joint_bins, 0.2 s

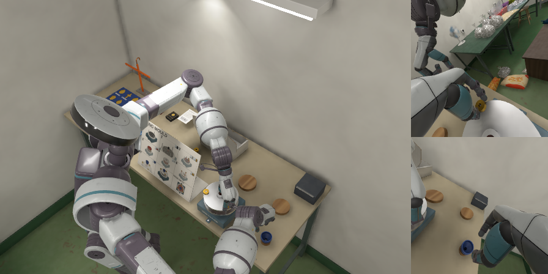R joints 93 55 -89 119 55 -53 38, 638 -116 983, 0 0 -100, 82 57 0, 22, tips 21 29 153, 22 88 155, 9 54 93. L joints 99 51 -104 127 70 -40 6, 495 32 941, 0 0 -100, -26 96 0, 1, tips 5 -43 153, 40 -73 156, 9 -56 87. Torso joints 518. Base. Camera 388 -939 2440, 2 69 -72, 100 -7 -4

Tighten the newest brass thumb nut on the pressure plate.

128 128 128 128 128 128 128 48 128 128 128 128 128 128 128 128 128 128 128 128 128 128 128 128 7 127 130 128 128 125 128 128 128 128 128 128 128 128
